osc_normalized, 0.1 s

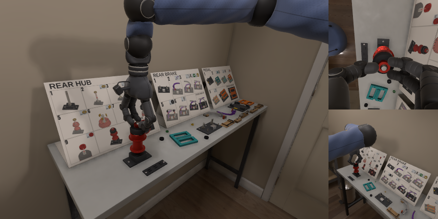R 819 -286 146, 2 -3 -100, 92 -40 3, 17, tips 0 -20 158, 15 18 160, -15 19 160. Base. Camera 548 162 421, 34 -86 -38, -92 -39 7

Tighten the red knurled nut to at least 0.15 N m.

[0.000, 0.005, -0.001, 0.001, 0.000, 0.014, 0.78, 0.000, -0.013, 0.000, 0.000, 0.012, 0.000, 0.000, 0.012, 0.000, 0.000, 0.000, 0.000]
